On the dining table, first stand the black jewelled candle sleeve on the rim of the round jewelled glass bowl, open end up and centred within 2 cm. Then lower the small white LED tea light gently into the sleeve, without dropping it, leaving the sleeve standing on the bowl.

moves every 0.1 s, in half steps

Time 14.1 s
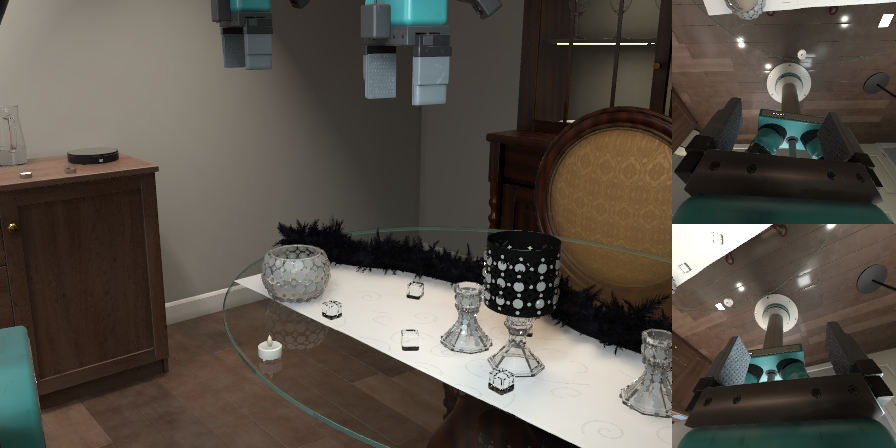C515 R517519450500600500545500411094 L465513523500600500545500411094

hold
L506504498
L516508497500500500494
L536516492502500498500
L557526489502498496494
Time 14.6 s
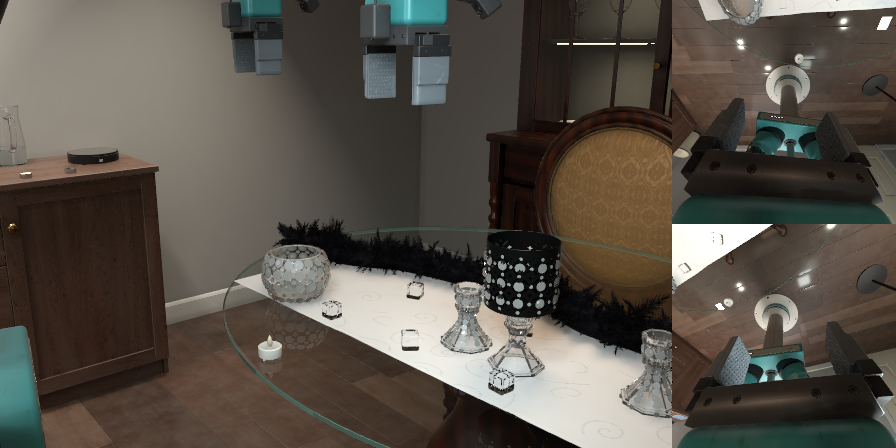C515 R517519450500600500545500411094 L471516522501600500545500411084

L575538484502498496500
L587544481504498496494
L597546479504498494500
L597548479502498494494
L599548481504498494500
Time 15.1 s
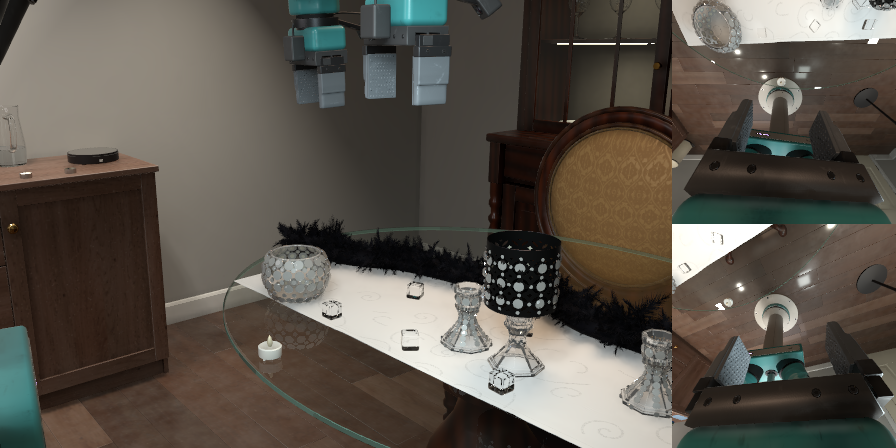C515 R517519450500600500545500411094 L493527517504600502547500412071

L599548481504498494494
L597548479502498494500
L599548479504496492494
L599546481504496492500
L599546481504498494495
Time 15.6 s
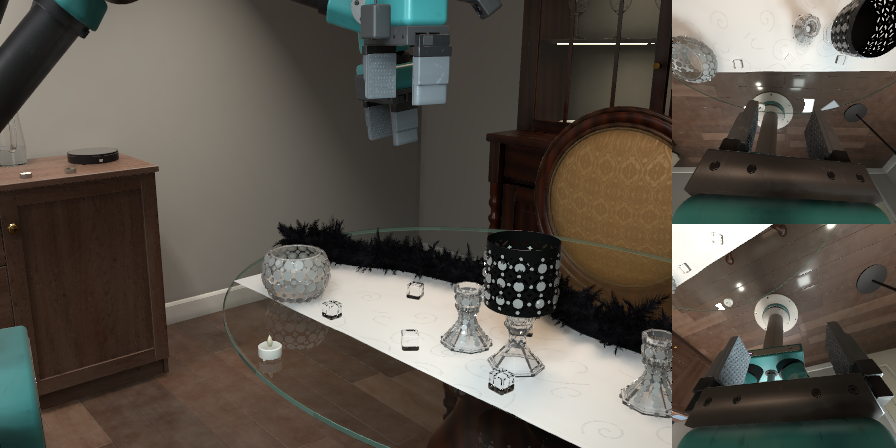C515 R517519450500600500545500411094 L523541512510599506549500413055

L597548481504498494500
L597548479504498494494
L599548481502498494500
L597550481502498494497
L587554485504498494500
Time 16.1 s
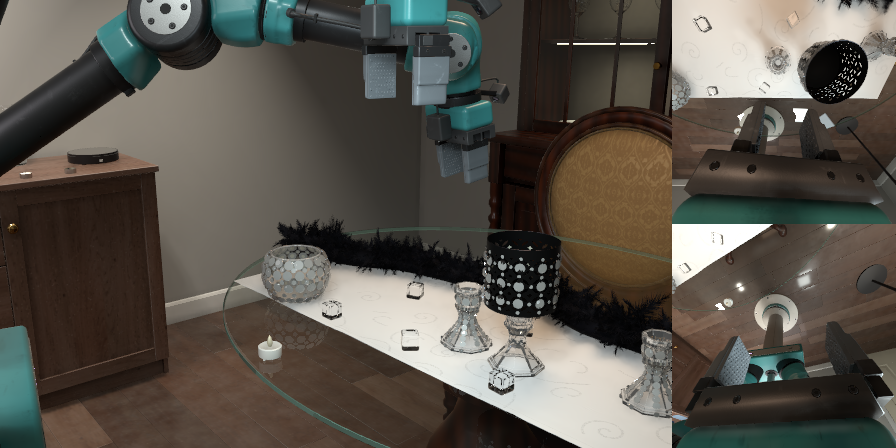C515 R517519450500600500545500411094 L547554507514599509551500414045

L571554488504498494500
L548544495
L526530499
L510516501
L504508500
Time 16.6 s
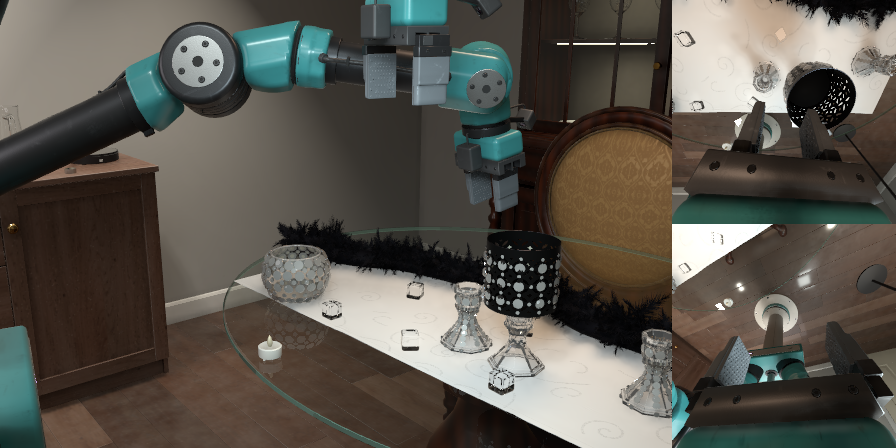C515 R517519450500600500545500411094 L559564506517598510552500414045

hold
hold
L500500500
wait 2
L500500500500500500497
L504508500
L506518500500500500496
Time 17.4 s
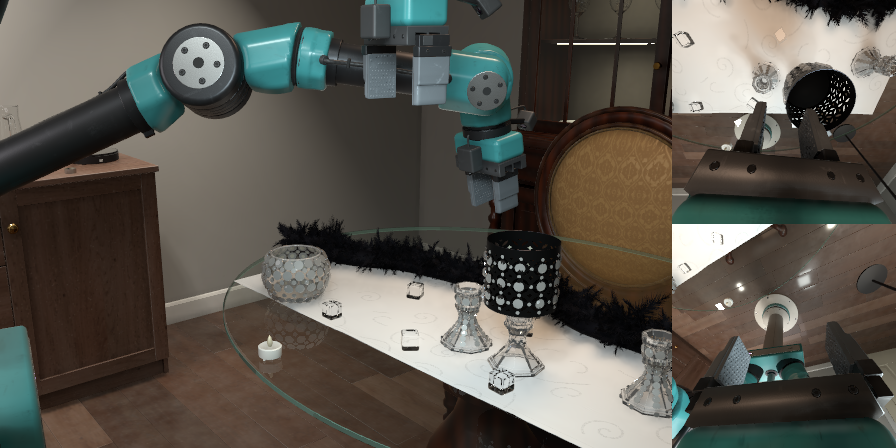C515 R517519450500600500545500411094 L559565506517598510552500414042

L510538499500500500496
L512552501500500500496
L510562501500500500496
L506556502500500500496
L504542500500500500496
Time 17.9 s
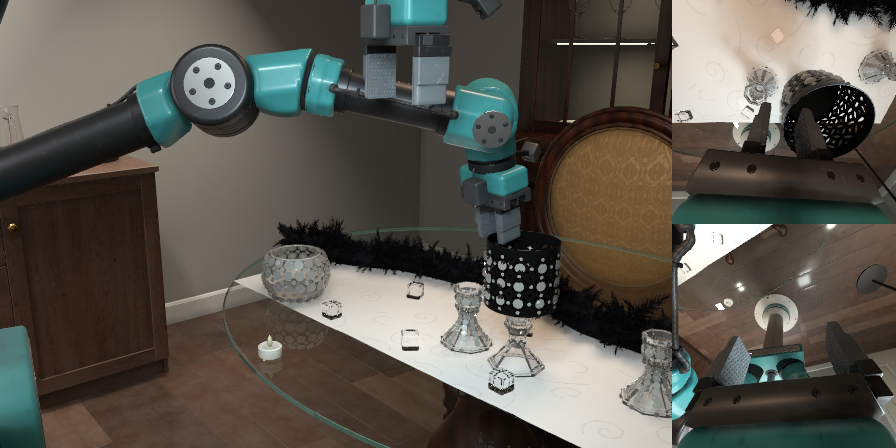C515 R517519450500600500545500411094 L562578506517598510552500414032

L502526500500500500496
L500512500500500498496
L500506500500500500496
L500500500500500500496
L500500500500500500496
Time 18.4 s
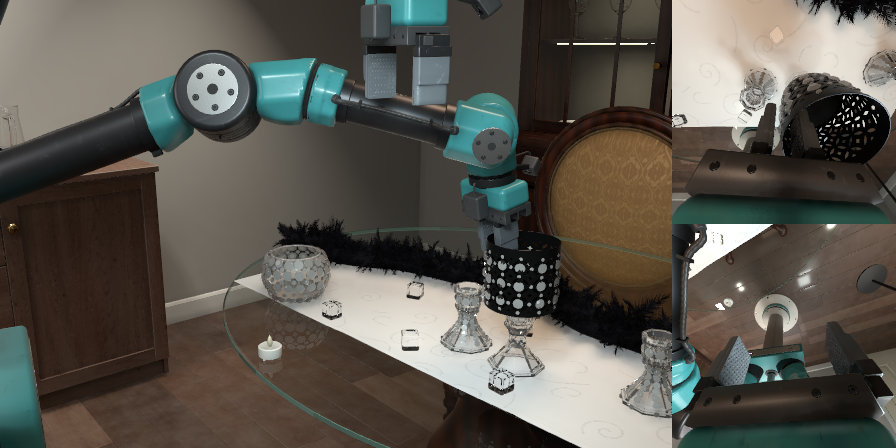C515 R517519450500600500545500411094 L562583506517598510552500414022

L500498500500500500496
L500500500500500500496
L500500500500500500496
L500500500500500500496
L500500500500500500496
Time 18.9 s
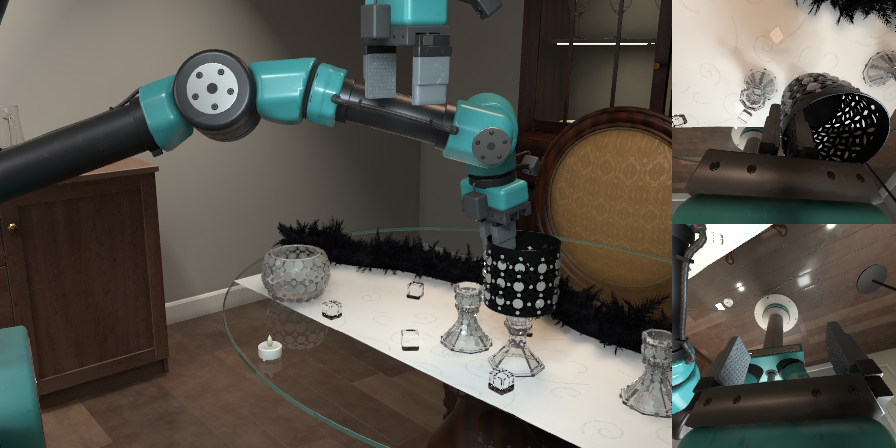C515 R517519450500600500545500411094 L562582506517598510552500414012

L500500500500500500497
L500500500500500500497
hold
L500492500
L500480502
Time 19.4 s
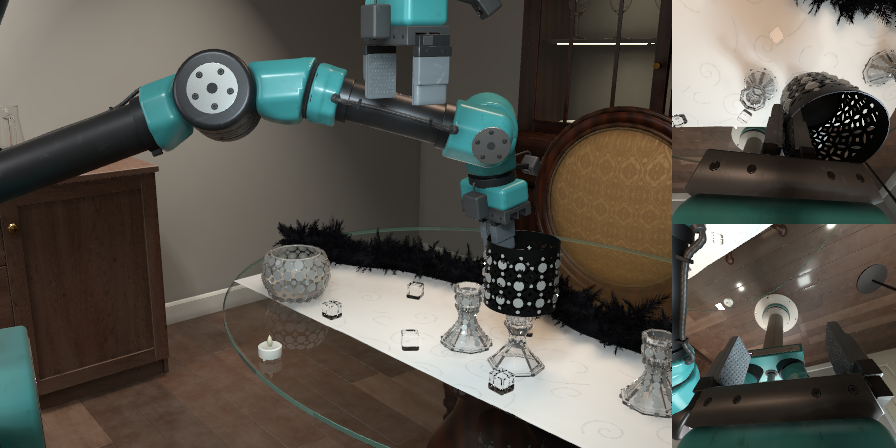C515 R517519450500600500545500411094 L562582506517598510552500414008

L490462509
L477448519
L456456538
L435480556
L424494566
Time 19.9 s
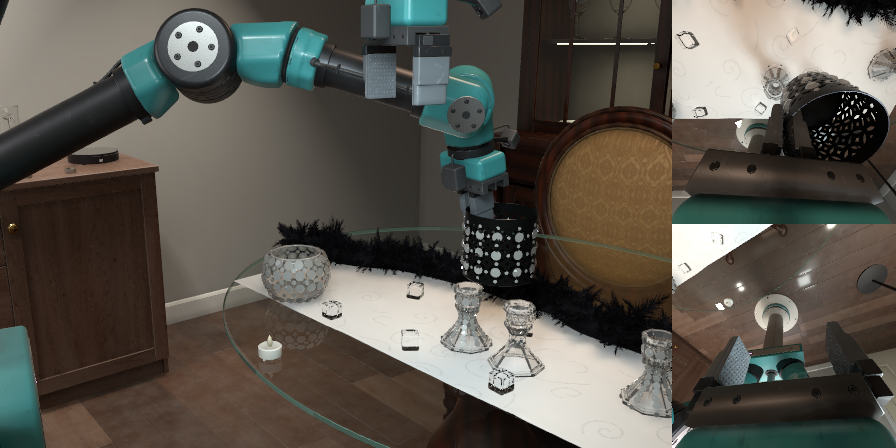C515 R517519450500600500545500411094 L553572514517598510552500414008

L420498571500498500500
L420500569
L418500571
L420500571
L420498571
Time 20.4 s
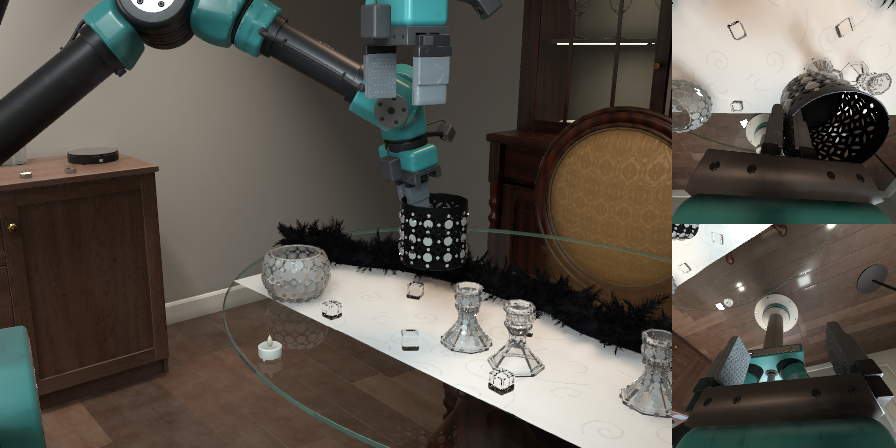C515 R517519450500600500545500411094 L530573533517598511552500415008

L420498571
L420498569500498500500
L420500569
L420500569
L420498571
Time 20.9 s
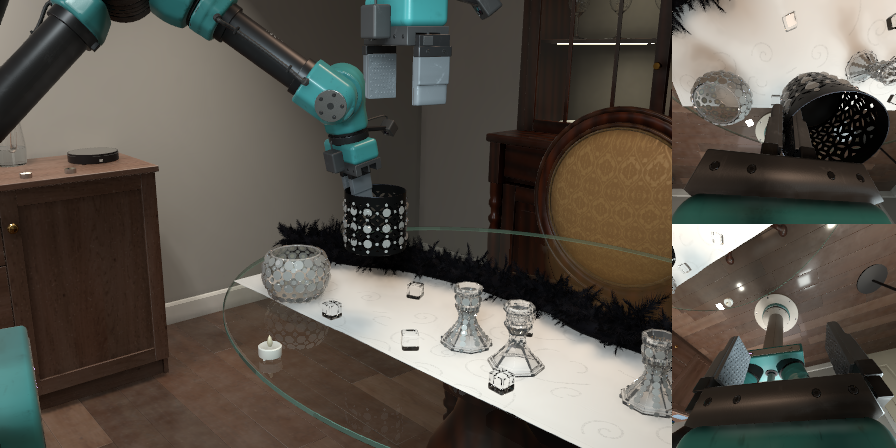C515 R517519450500600500545500411094 L507572552517598511553500415008

L420498571
L420500571500498502500
L420500569
L420500569498498500500
L420502569
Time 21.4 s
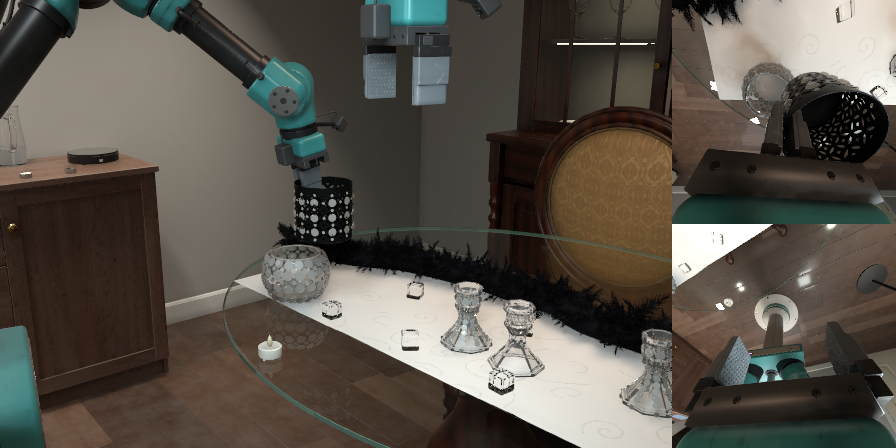C515 R517519450500600500545500411094 L485572571517598511554500416008

L431514562
L447530549
L467534528
L485524513
L496514502
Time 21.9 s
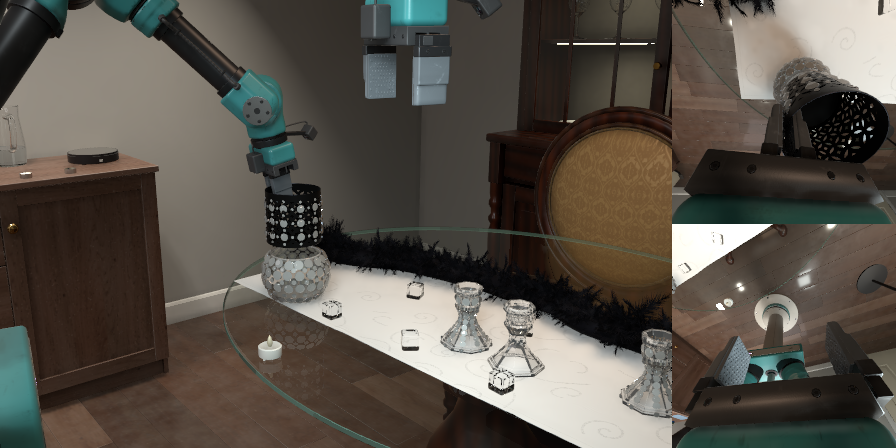C515 R517519450500600500545500411094 L472579581517598510554500416008

L500508500
hold
hold
L500500500
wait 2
L502506502
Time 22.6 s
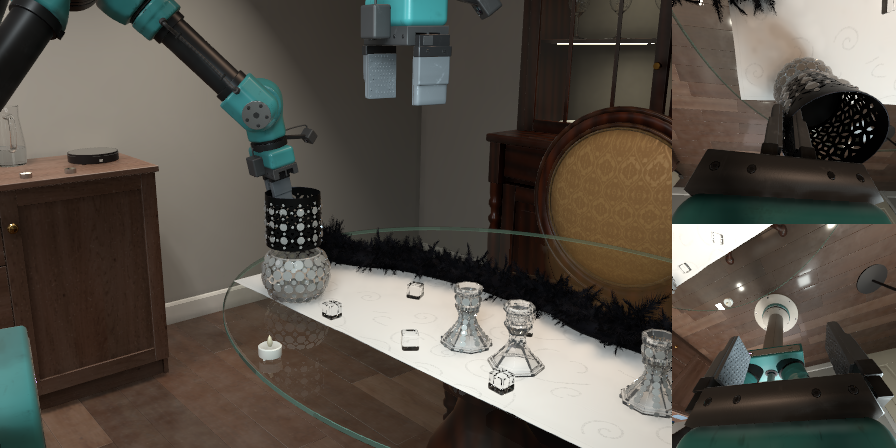C515 R517519450500600500545500411094 L472580582517598511554500416008

L504512504
L502516504
L502516502
L500512500
L500506500500500500522
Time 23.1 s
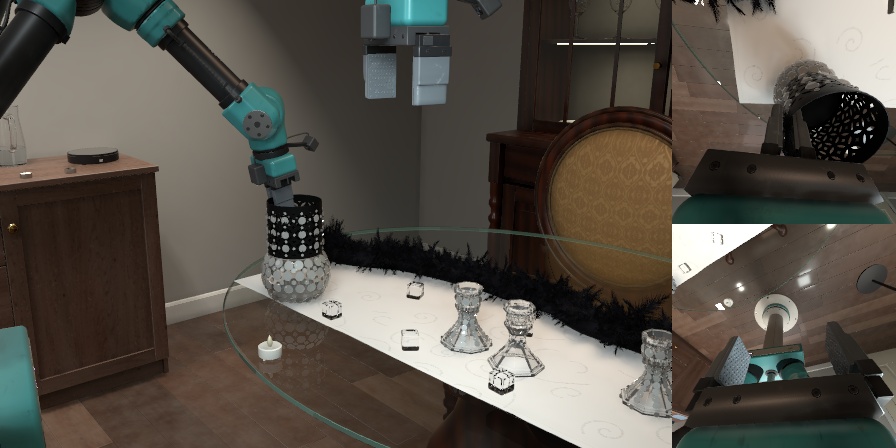C515 R517519450500600500545500411094 L473584582517598511554500416008

hold
hold
hold
hold
hold
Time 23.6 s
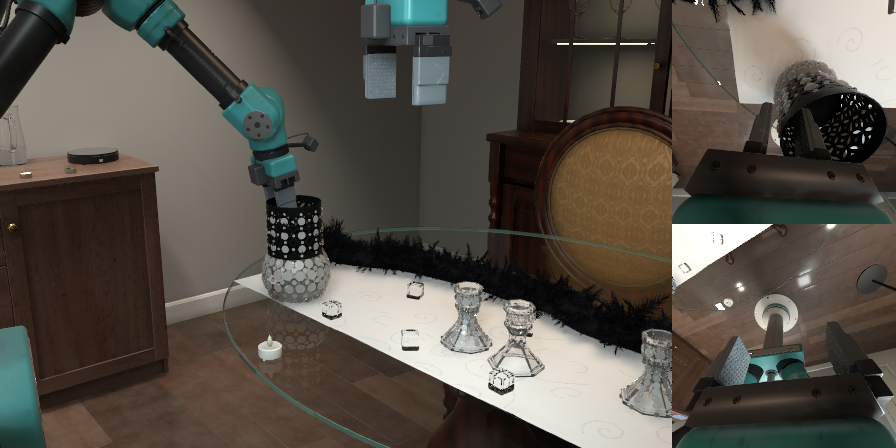C515 R517519450500600500545500411094 L473584582517598511554500416030

hold
hold
hold
L500490500
L500474498
L498450498
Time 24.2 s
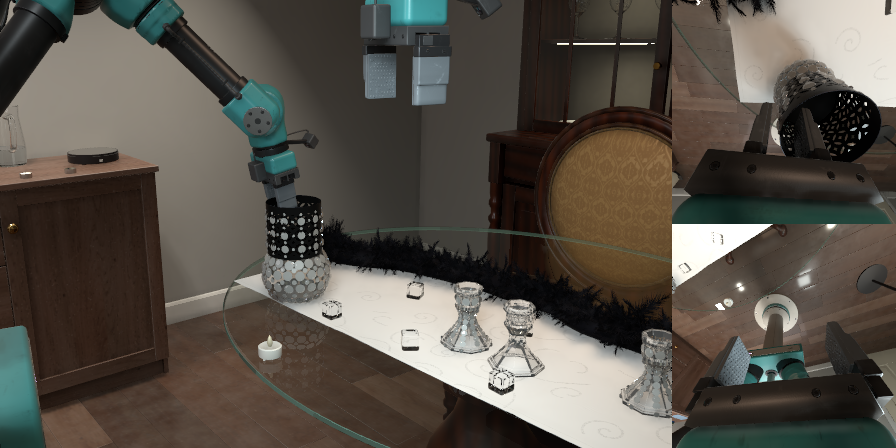C515 R517519450500600500545500411094 L473583582517598511554500416030

L498432494
L498430466
L500440436
L501466412
L502490398
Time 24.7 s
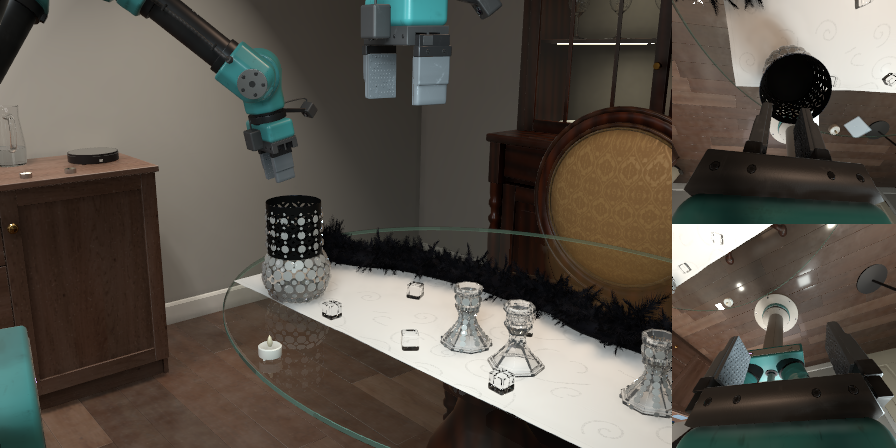C515 R517519450500600500545500411094 L473566569517598511554500416030

L504500394
L502502394
L502502392
L502506392
L502520394498504502500
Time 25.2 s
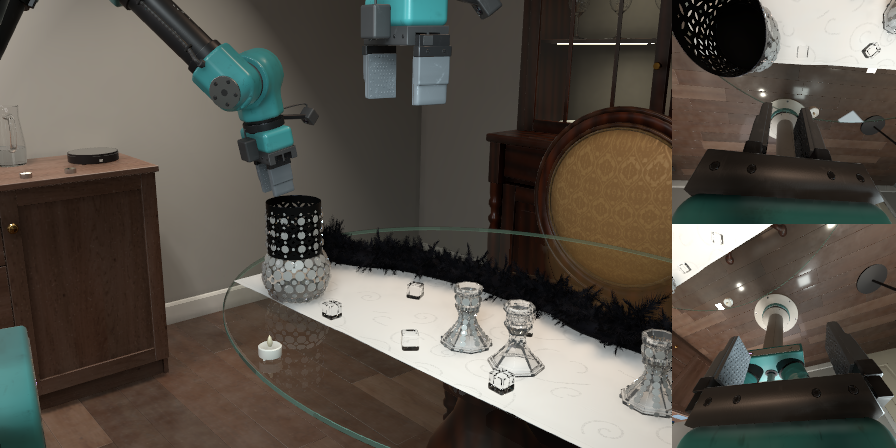C515 R517519450500600500545500411094 L474566539516598511554500416030

L500536398496508506497
L497554410494514508500
L495568418495518510500
L494582430495518512500
L493592440493520514500
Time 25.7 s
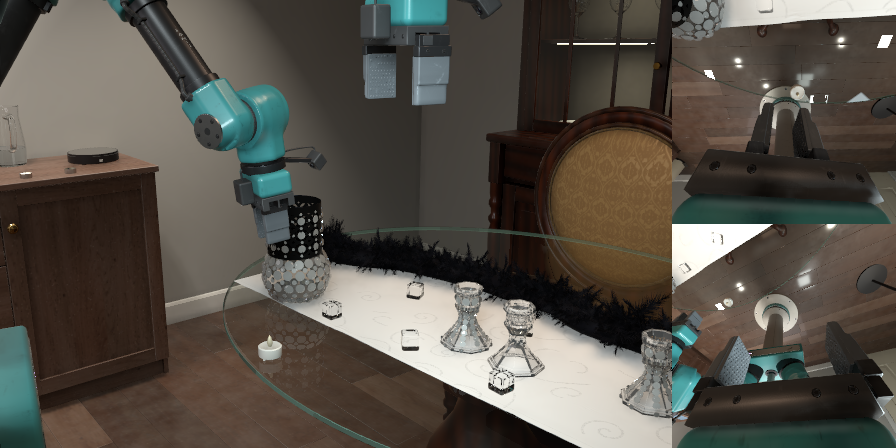C515 R517519450500600500545500411094 L474579517510599506544501410027

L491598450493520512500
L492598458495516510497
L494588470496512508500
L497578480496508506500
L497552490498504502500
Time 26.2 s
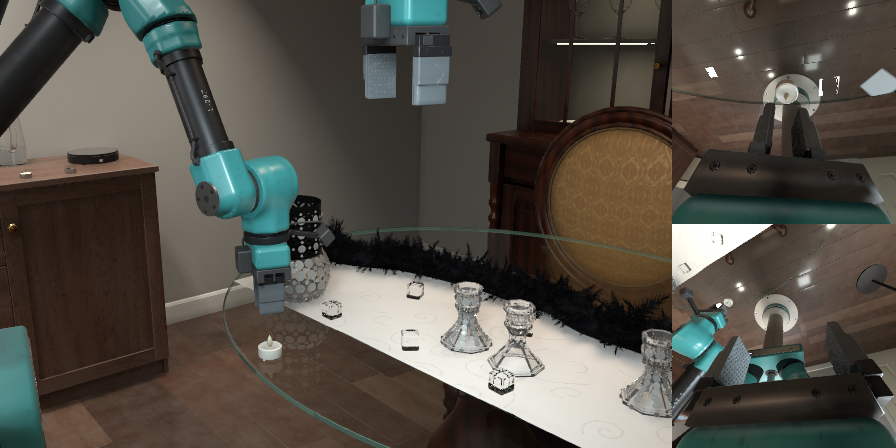C515 R517519450500600500545500411094 L472607505500600500530500405024

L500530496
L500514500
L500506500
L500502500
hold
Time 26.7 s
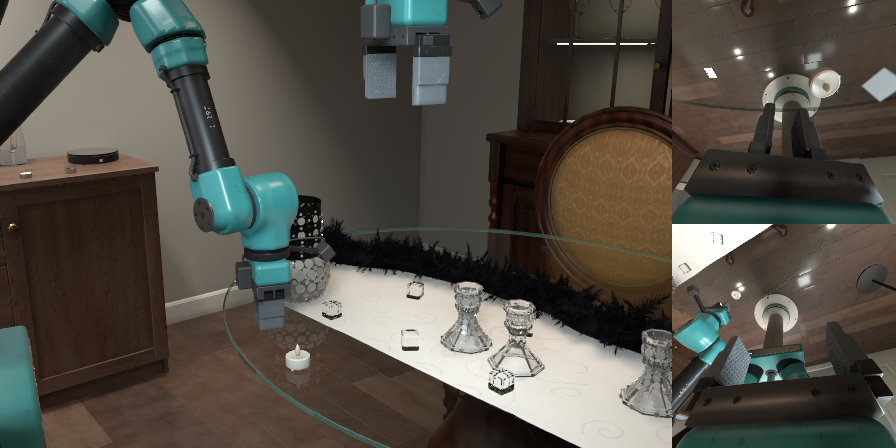C515 R517519450500600500545500411094 L472612504500600500530500404024

hold
hold
hold
L506500496
L513500489500502500500
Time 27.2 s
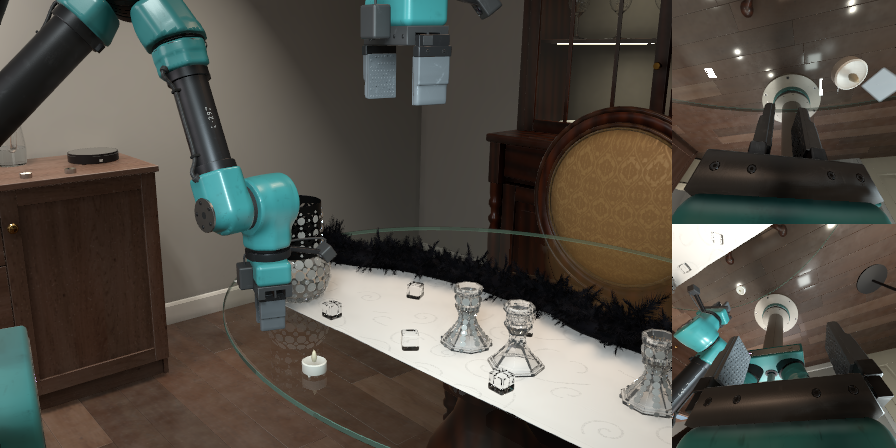C515 R517519450500600500545500411094 L472612504500600500530500404024

L525502481500504500500
L535502474500504500500
L540502470500504500500
L537502472500504500500
L527502478500504500500
